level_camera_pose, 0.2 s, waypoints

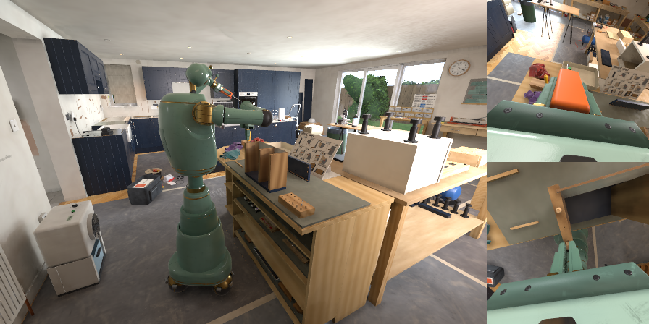R 27 301 1395, 1 100 -1, 42 -1 -91, 6. L -145 -6 1893, 78 48 40, 44 2 -90, 42. Base. Camera 1431, 0 32 95, 100 1 0
R507575599501600499542499409006 L464499723578548540544502410042 B500500500

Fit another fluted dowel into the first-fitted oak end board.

R507577599501600499542499409000 L464498723578548540544502410032
